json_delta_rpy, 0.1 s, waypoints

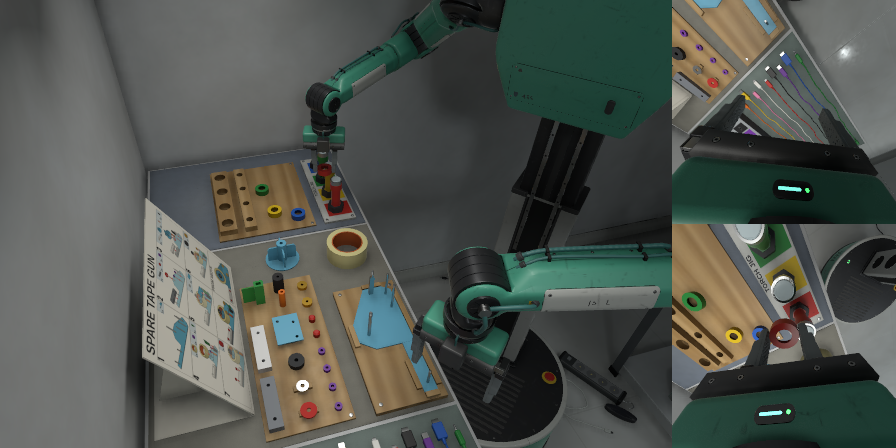R 171 -555 137, -1 0 -100, -52 85 1, 41. L 651 32 253, 0 0 -100, 0 100 0, 110. Base. Camera 1105 118 929, -62 -42 -66, -57 82 1

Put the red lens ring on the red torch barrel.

{"right": {"position": {"x": -3.4, "y": 28.4, "z": -0.2}, "rotation": {"roll": 0.1, "pitch": 0.0, "yaw": 6.2}, "grip": 0.31}, "left": {"position": {"x": -0.3, "y": -0.4, "z": 0.3}, "rotation": {"roll": 0.0, "pitch": -0.1, "yaw": 0.0}}}
